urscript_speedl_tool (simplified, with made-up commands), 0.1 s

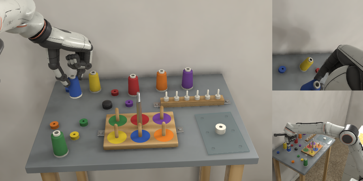R -214 516 857, 1 100 1, 71 -2 71, 11, tips 21 42 176, 22 88 178, 9 62 94, -14 58 83, -30 58 75. Camera 627, -3 55 83, 100 5 0

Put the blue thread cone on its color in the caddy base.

speedl(in_tool([-0.006, 0.000, -0.172, 0.00, 0.00, 0.00]), a=5)
rq_move(255)
set_thumb([0.000, 0.000, 0.000])
set_index([0.000, 0.000, 0.000])
set_middle([0.000, 0.000, 0.000])
set_ring([0.000, 0.000, 0.000])
set_little([0.000, 0.000, 0.000])
